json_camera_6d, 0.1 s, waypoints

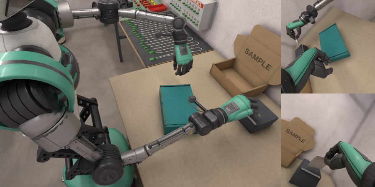R 401 46 622, 79 14 59, 51 -69 -52, 0, tips 15 40 124, 21 51 125, 4 54 124, -12 49 122, -27 50 109. L 179 -115 814, -1 50 86, -27 -83 48, 15, tips 15 -31 125, 21 -62 125, 4 -61 126, -13 -62 122, -27 -64 109. Base. Camera 693, -4 -65 -76
{"right": {"position": [0.401, 0.046, 0.622], "rotation": [-0.337, -0.709, 0.620, 0.505, -0.691, -0.516], "gripper": 0.000, "thumb": [0.015, 0.040, 0.124], "index": [0.021, 0.051, 0.125], "middle": [0.004, 0.054, 0.124], "ring": [-0.012, 0.049, 0.122], "little": [-0.027, 0.050, 0.109]}, "left": {"position": [0.179, -0.115, 0.814], "rotation": [-0.964, 0.227, -0.140, -0.266, -0.834, 0.483], "gripper": 0.015, "thumb": [0.015, -0.031, 0.125], "index": [0.021, -0.062, 0.125], "middle": [0.004, -0.061, 0.126], "ring": [-0.013, -0.062, 0.122], "little": [-0.027, -0.064, 0.109]}, "base": [0.000, 0.000, 0.000]}

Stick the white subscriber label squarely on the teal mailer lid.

{"right": {"position": [0.402, 0.046, 0.622], "rotation": [-0.329, -0.711, 0.622, 0.499, -0.690, -0.524], "gripper": 0.001, "thumb": [0.016, 0.045, 0.122], "index": [0.020, 0.047, 0.124], "middle": [0.004, 0.052, 0.124], "ring": [-0.012, 0.049, 0.121], "little": [-0.027, 0.050, 0.109]}, "left": {"position": [0.179, -0.115, 0.814], "rotation": [-0.964, 0.227, -0.137, -0.265, -0.836, 0.481], "gripper": 0.015, "thumb": [0.015, -0.031, 0.125], "index": [0.021, -0.062, 0.125], "middle": [0.004, -0.061, 0.125], "ring": [-0.013, -0.062, 0.122], "little": [-0.027, -0.066, 0.109]}, "base": [0.000, 0.000, 0.000]}
